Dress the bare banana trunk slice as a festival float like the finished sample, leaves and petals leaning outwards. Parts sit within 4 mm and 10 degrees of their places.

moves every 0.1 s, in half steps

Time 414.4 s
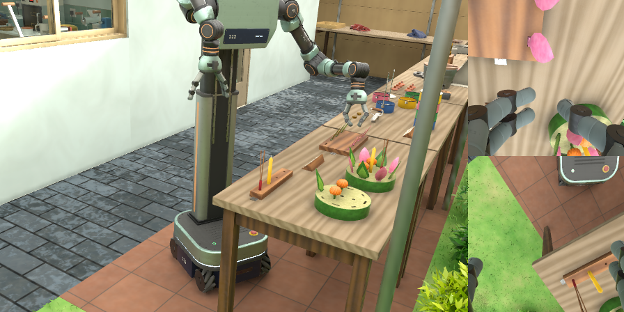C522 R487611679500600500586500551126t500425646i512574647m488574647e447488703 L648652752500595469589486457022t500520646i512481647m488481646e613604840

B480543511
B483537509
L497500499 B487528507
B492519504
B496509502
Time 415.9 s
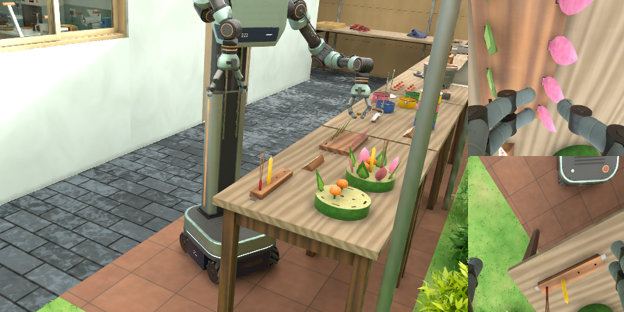C522 R501611695500600500584500554126t500425646i512574647m488574647e461488718 L658653785498598480591493458022t500520646i512481647m488481646e626598869

L494522574525510550500
L498526555522510558500
L493532541519510557500
L489534528513508540500
L488530517507506523500
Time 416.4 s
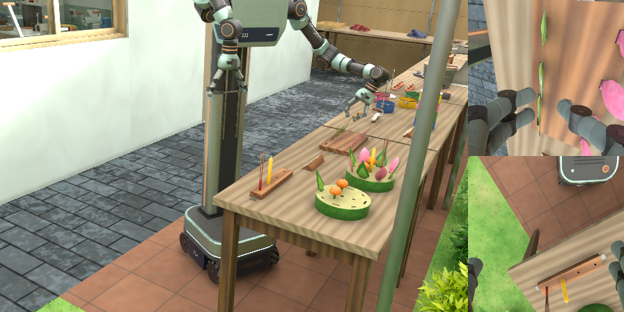C522 R502611695500600500584500554126t500425646i512574647m488574647e461488718 L656660799454589498579540454022t500520646i512481647m488481646e629599859

L492520511503502510500
L497508504
hold
hold
hold
hold
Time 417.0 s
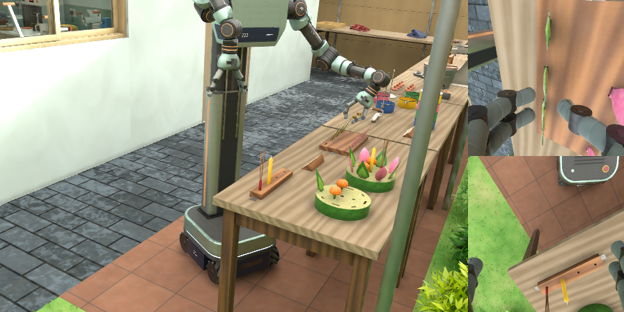C522 R502611695500600500584500554126t500425646i512574647m488574647e461488718 L655662800450587499577544453022t500520646i512481647m488481646e629600857

hold
L498500501
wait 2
L498502501
hold
L492514502501500502500t500495500i500506500m500505500
L480534505
L468552507503500501500t500495500i500506500m500505500
L464558504t500495500i500506500m500505500
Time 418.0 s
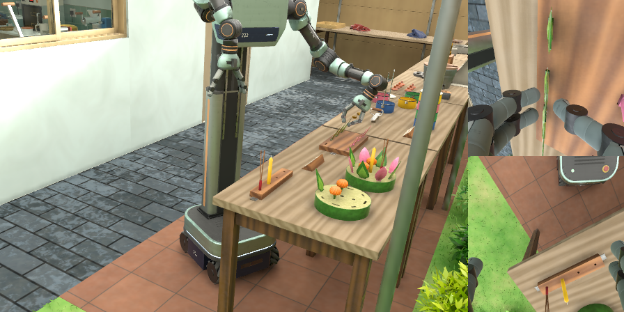C522 R502611695500600500584500554126t500425646i512574647m488574647e461488718 L651668801449586500576545454012t500516646i512487647m488486647e626603856

L468552502t500495500i500506500m500505500
L476540501t500495500i500506500m500505500
L485524501t500495500i500506500m500505500
Lt500495500m500505500
Lt500499500i500502499m500501500
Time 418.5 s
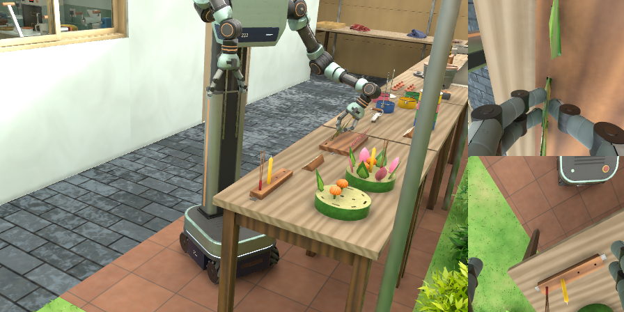C522 R502611695500600500584500554126t500425646i512574647m488574647e461488718 L646677801449586501576545454000t500509646i512493648m488492647e621606855

Lt500496498i500505498m500503499
Lt500494497i500506497m500504498
hold
Lt500494497i500507497m500505498
L500496500
L500484500
L503472501
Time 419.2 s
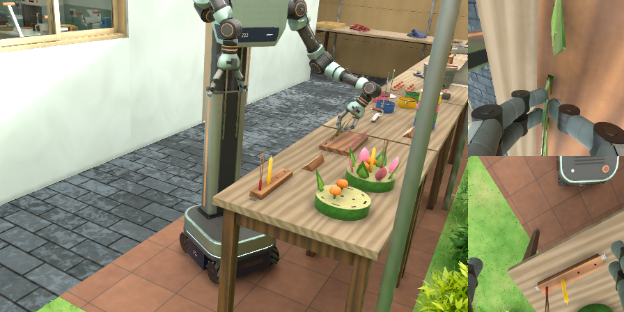C522 R502611695500600500584500554126t500425646i512574647m488574647e461488718 L646674801449586501577545454000t500509645i512494647m488492647e622606856

L504466500
L504454498498498496500
L502434495496496491500
L503414488493492481500
L506396477489484468500
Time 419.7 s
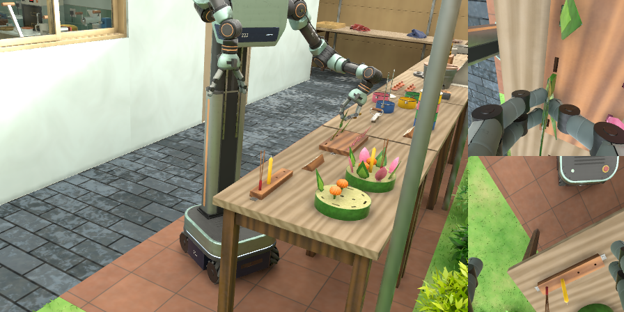C522 R502611695500600500584500554126t500425646i512574647m488574647e461488718 L648658798459591496583535456000t500509645i512494647m488492647e626600864

L509390469483478457500
L509390460480474450500
L510396448476470451500
L514400438474468455500
L520408432476468465500
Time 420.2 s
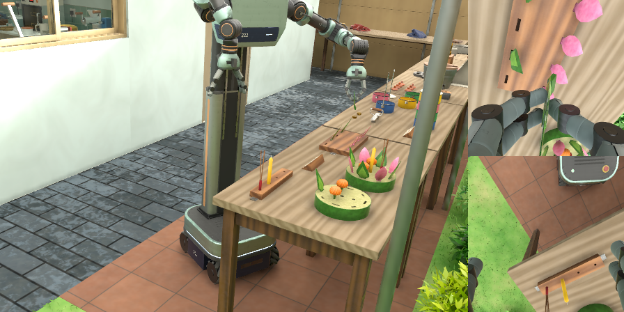C522 R502611695500600500584500554126t500425646i512574647m488574647e461488718 L653630785504596473597489477000t500509645i512494647m488492647e640571880

L528422429480470483500
L530438430485476496500
L527460440492484506500
L517480458496492511500
L507494479
